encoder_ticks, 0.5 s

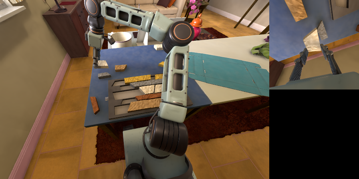R joints -154 -61 -81 85 -56 82 -18, 515 274 892, 5 31 -95, -99 14 -1, 54. Torso joints 126. Base. Camera -8 123 1252, 58 -11 -81, -18 -98 0
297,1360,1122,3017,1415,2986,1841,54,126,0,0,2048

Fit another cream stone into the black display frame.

577,1347,1309,3326,1486,2982,1877,41,126,0,0,2048
